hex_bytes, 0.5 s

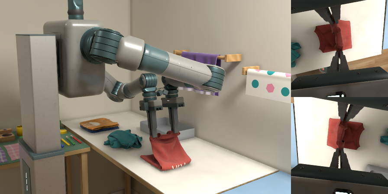R 148 486 1548, 9 98 -15, -55 18 82, 7. L 40 486 1477, 10 98 -15, 54 -18 -82, 7. Base. Camera 631, 0 20 98, 100 -1 0

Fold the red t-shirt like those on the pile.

8007E18087F8800800F7D80081F808808800800F7F8007F3800
